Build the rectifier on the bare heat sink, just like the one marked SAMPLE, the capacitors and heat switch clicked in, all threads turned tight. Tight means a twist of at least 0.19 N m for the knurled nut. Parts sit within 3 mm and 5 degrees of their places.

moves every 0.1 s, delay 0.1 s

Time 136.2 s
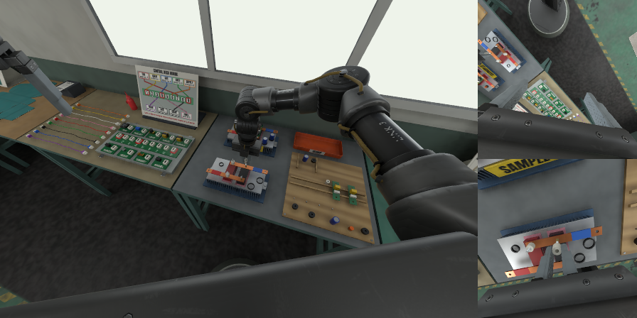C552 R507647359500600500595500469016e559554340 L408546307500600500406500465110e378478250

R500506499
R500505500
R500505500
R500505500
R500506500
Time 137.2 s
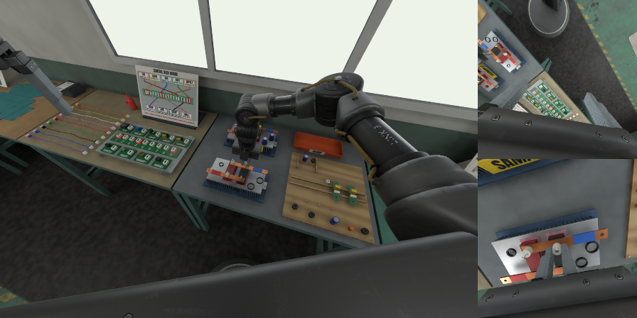C552 R507653359500600500595500469016e559558340 L408546307500600500406500465110e378478250

R500506500
R500506500
R500506500
R500505500
hold
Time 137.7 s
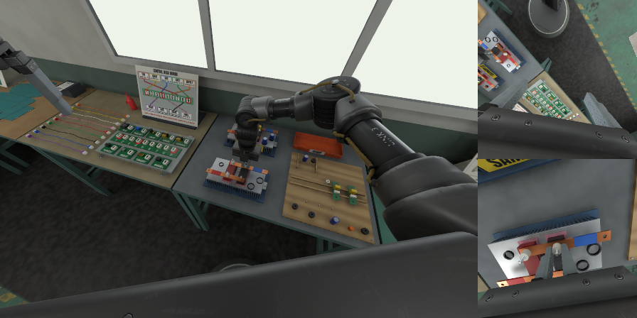C552 R507656359500600500595500469016e558560339 L408546307500600500406500465110e378478250

R500500500
hold
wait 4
R500500500500500500511
hold
hold
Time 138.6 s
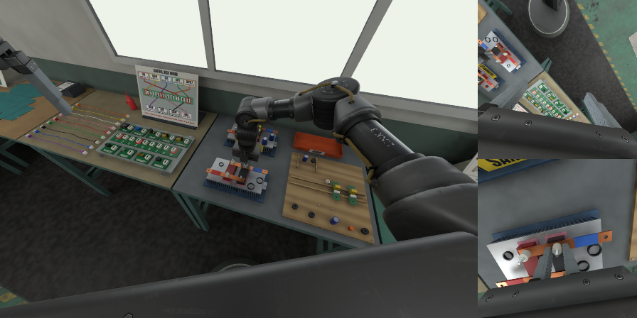C552 R507656359500600500595500469027e558560339 L408546307500600500406500465110e378478250

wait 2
R500495499
R500489500
R503480500500499500500
R508474499500497500500e510478502
R521477498500493500500e521473502
